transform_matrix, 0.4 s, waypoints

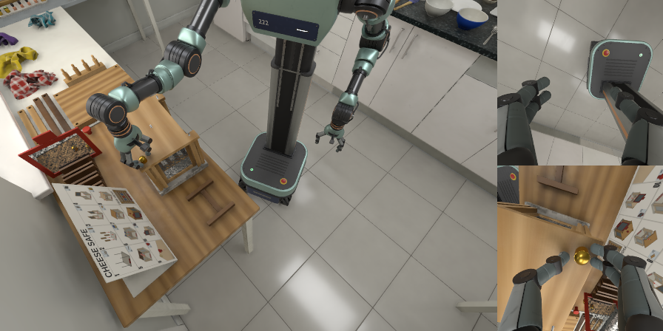R 659 -300 1041, 0 -1 -100, 99 -11 0, 30, tips 0 -24 145, 12 23 147, -12 23 146. L 115 290 731, 0 0 -100, 1 -100 0, 90, tips 0 54 145, 12 -53 147, -12 -53 147. Base. Camera 919 223 1734, -46 -22 -86, -40 92 -2
right matrix: 0.108 0.994 -0.004 0.659 0.994 -0.108 -0.007 -0.300 -0.008 -0.004 -1.000 1.041; gripper: 0.030; thumb: 0.000 -0.024 0.145; index: 0.012 0.023 0.147; middle: -0.012 0.023 0.146
left matrix: 1.000 0.005 -0.001 0.115 0.005 -1.000 -0.003 0.290 -0.001 0.003 -1.000 0.731; gripper: 0.090; thumb: 0.000 0.054 0.145; index: 0.012 -0.053 0.147; middle: -0.012 -0.053 0.147
base: 0.000 0.000 0.000

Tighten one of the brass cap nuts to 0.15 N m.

right matrix: -0.704 0.710 0.000 0.660 0.710 0.704 0.000 -0.303 0.000 0.000 -1.000 1.041; gripper: 0.031; thumb: 0.000 -0.025 0.145
left matrix: 1.000 0.005 -0.002 0.115 0.005 -1.000 -0.003 0.290 -0.002 0.003 -1.000 0.731; thumb: 0.000 0.054 0.146; index: 0.012 -0.052 0.147
